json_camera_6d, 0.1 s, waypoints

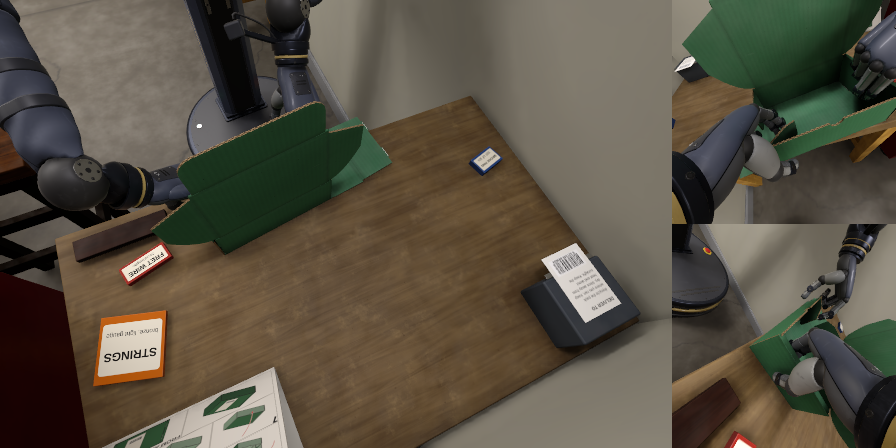R -246 -31 649, 14 52 84, 65 -69 32, 5, tips 16 34 124, 23 56 124, 6 52 124, -10 43 54, -22 42 51. L -107 -168 697, -36 54 76, -53 -79 31, 45, tips 15 -17 124, 23 -78 125, 6 -77 125, -10 -41 67, -22 -39 59. Base. Camera 631, 5 -39 -92
{"right": {"position": [-0.246, -0.031, 0.649], "rotation": [-0.749, -0.501, 0.434, 0.648, -0.689, 0.324], "gripper": 0.005, "thumb": [0.016, 0.034, 0.124], "index": [0.023, 0.056, 0.124], "middle": [0.006, 0.052, 0.124], "ring": [-0.010, 0.043, 0.054], "little": [-0.022, 0.042, 0.051]}, "left": {"position": [-0.107, -0.168, 0.697], "rotation": [-0.770, 0.290, -0.568, -0.527, -0.791, 0.311], "gripper": 0.045, "thumb": [0.015, -0.017, 0.124], "index": [0.023, -0.078, 0.125], "middle": [0.006, -0.077, 0.125], "ring": [-0.010, -0.041, 0.067], "little": [-0.022, -0.039, 0.059]}, "base": [0.000, 0.000, 0.000]}

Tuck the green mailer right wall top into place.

{"right": {"position": [-0.248, -0.029, 0.658], "rotation": [-0.753, -0.506, 0.421, 0.646, -0.692, 0.322], "gripper": 0.000, "thumb": [0.017, 0.053, 0.119], "index": [0.022, 0.050, 0.122], "middle": [0.005, 0.047, 0.122], "ring": [-0.011, 0.042, 0.057], "little": [-0.021, 0.041, 0.053]}, "left": {"position": [-0.099, -0.167, 0.697], "rotation": [-0.772, 0.288, -0.567, -0.523, -0.794, 0.310], "gripper": 0.052, "thumb": [0.015, -0.013, 0.124], "index": [0.023, -0.084, 0.125], "middle": [0.006, -0.081, 0.125], "ring": [-0.010, -0.041, 0.067], "little": [-0.021, -0.039, 0.059]}, "base": [0.000, 0.000, 0.000]}
